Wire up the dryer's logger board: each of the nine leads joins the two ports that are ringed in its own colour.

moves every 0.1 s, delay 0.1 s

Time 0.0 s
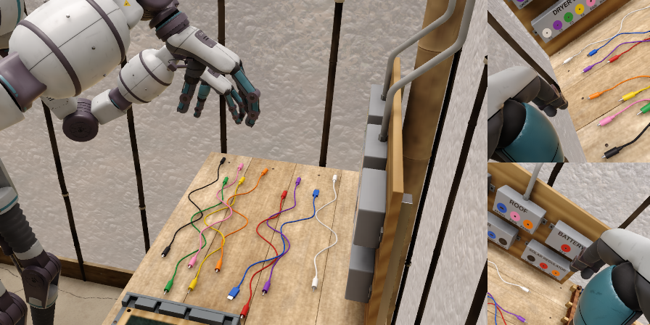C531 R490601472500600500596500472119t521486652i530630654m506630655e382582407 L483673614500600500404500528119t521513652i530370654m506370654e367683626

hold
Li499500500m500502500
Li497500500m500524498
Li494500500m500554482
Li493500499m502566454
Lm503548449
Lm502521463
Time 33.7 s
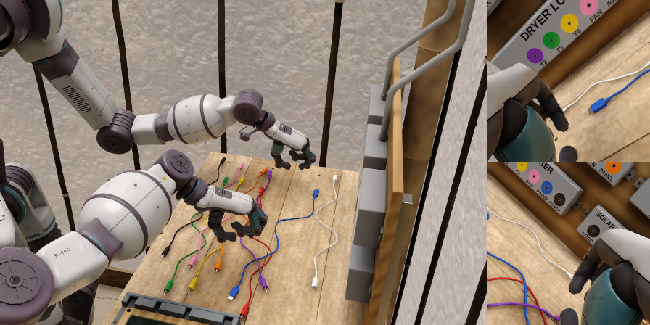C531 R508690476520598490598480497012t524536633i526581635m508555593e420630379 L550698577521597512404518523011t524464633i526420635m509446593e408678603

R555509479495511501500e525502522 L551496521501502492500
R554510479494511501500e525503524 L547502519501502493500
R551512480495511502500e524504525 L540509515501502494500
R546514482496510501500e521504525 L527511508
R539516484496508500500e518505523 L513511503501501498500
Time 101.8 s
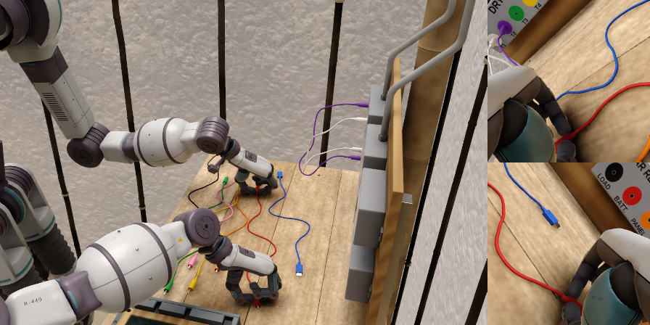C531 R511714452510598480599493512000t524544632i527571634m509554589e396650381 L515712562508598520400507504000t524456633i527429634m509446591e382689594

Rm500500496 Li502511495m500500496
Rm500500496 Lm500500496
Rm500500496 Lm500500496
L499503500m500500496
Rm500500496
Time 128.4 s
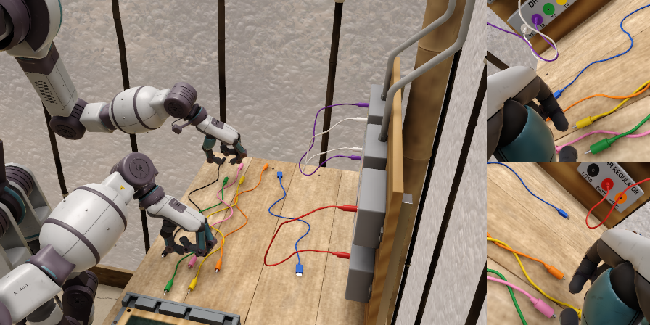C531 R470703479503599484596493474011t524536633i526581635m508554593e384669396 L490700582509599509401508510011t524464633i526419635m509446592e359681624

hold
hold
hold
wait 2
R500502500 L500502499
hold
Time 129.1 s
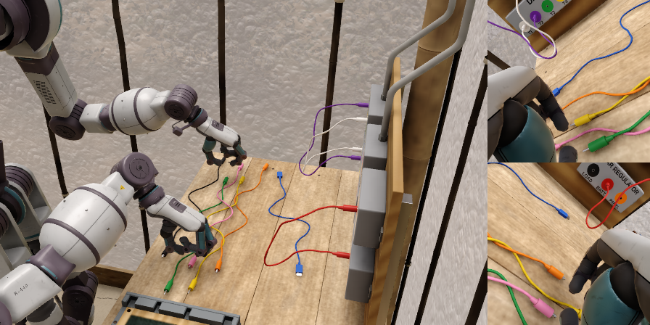C531 R470703479503599484596493474011t524536633i526581635m508554593e384669396 L490700582509599510401508509011t524464633i526419635m509446592e359681624

hold
hold
L501506498500502501500
L501514495500505501500
L500520493500506500500
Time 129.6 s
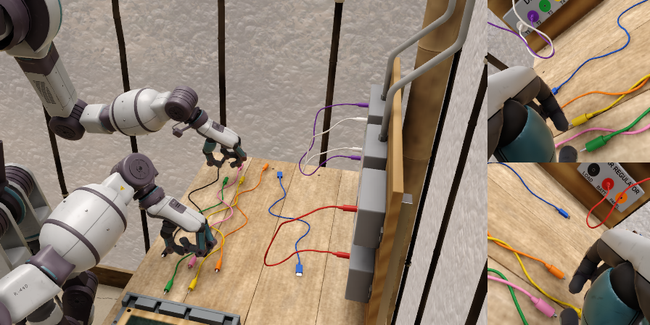C531 R470703479503599484596493474011t524536633i526581635m508554593e384669396 L490703581508599510401507512011t524464633i526419635m509446592e359681625

L499522494500506500500
L499521496500504500500
L500518497
L500513496
L499508495
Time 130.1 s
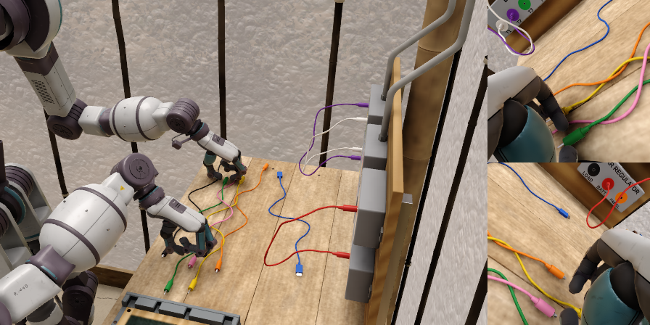C531 R470703479503599484596493474011t524536633i526581635m508554593e384669396 L490712579509599509402507518011t524464633i526420635m509446592e357681624

hold
L499504497
Lt503500501
R501500499
Lt504500501
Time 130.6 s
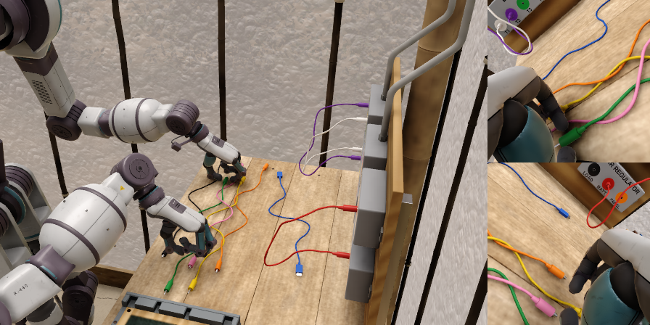C531 R470703479503599484596493474011t524536633i526581635m508554593e384669396 L490712578509599509402507518011t522464633i526419635m509446592e357681624

Lt503500501i500501501
Lt502496500i500505500
L500503497
Lt502496500i500501500
L499503498
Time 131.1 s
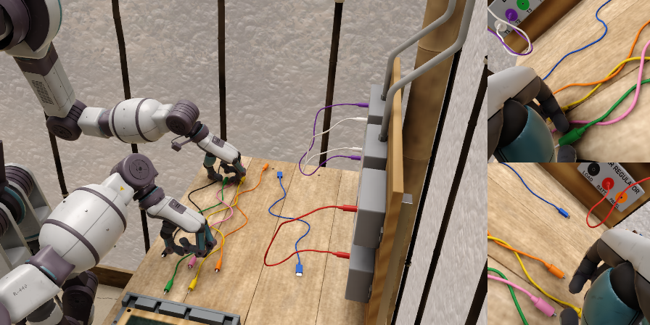C531 R470703479503599484596493474011t524536633i526581635m508554593e384669396 L490712578509599509402507518007t523462633i526422635m509446592e357681624

hold
Lt501498500
hold
Lt501498500
Lt501497500
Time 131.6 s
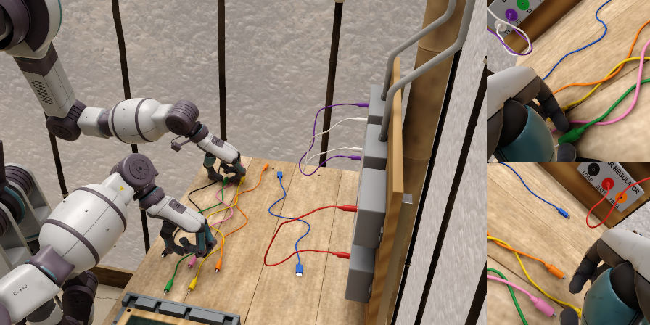C531 R470703479503599484596493474011t524536633i526581635m508554593e384669396 L490712578509599509402507518006t523460633i526421635m509446592e357681624

Lt501497500
Lt501497500
L500502499t501497500
L500497499t501497500
L500491499
L501484499t501497500
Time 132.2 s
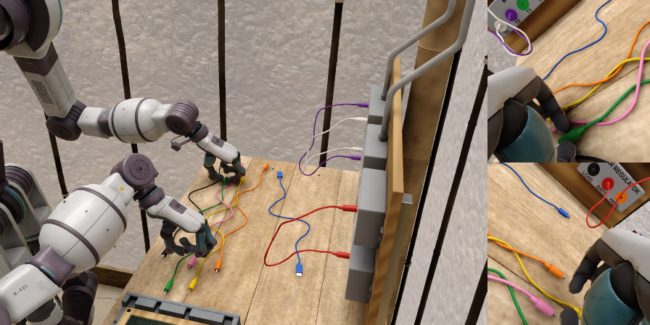C531 R470703479503599484596493474011t524536633i526581635m508554593e384669396 L490711578509599509402507518002t524456633i526421636m509446592e357681624

L501480500
L500479500t500498500
L500481500t500498500
L500489500t500498500
L500496500t500498500
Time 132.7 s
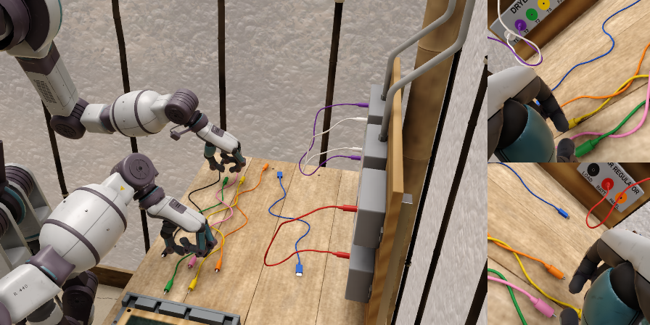C531 R470703479503599484596493474011t524536633i526581635m508554593e384669396 L490702578509599509402507518000t524454633i526421636m509446592e360680625

Lt500497500
hold
Lt500497500
Lt500497500
Lt500500499i501503499
Lt500501500i500502500
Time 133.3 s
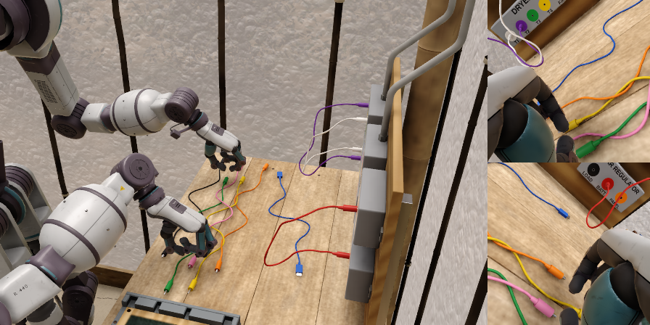C531 R470703479503599484596493474011t524536633i526581635m508554593e384669396 L490702578509599509402507518000t524449633i526421636m509446592e360680625

Lt500503500i501505500
L501497503500501500500t500511500i500501500
L502493507t500513500i500496500
L503491513500502500500t500511500i499495500
L503494517499502500500
